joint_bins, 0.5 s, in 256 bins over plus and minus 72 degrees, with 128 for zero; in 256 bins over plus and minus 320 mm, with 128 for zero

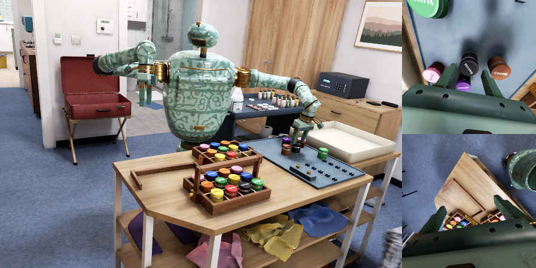R joints 112 65 -79 110 140 -126 18, 471 -331 273, 20 1 -98, -93 31 -19, 110. L joints 87 80 -87 98 127 -109 68, 406 474 75, -15 -3 -99, 25 -97 0, 60. Torso joints 296. Base. Camera 1723 -439 617, -90 26 -35, 24 97 10

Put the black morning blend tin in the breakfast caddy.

128 128 128 128 128 128 128 255 124 127 127 126 124 134 125 69 128 128 128 128
